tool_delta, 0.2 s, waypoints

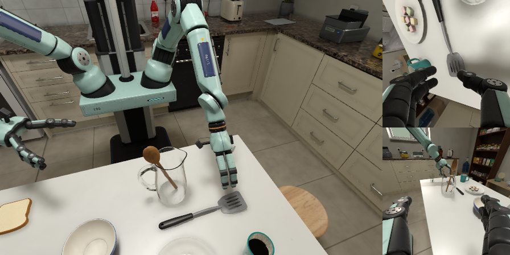R -453 489 480, 95 29 -7, -9 3 -100, 152, tips 0 -92 177, 15 90 178, -15 90 178. L 136 605 417, 20 81 -55, -3 56 82, 45, tips 0 36 176, 15 -31 178, -15 -31 178. Camera 720, 1 66 75, 100 -2 0

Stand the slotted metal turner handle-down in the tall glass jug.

R500500500 L506507524500510492499t500498500i500499500m500499500
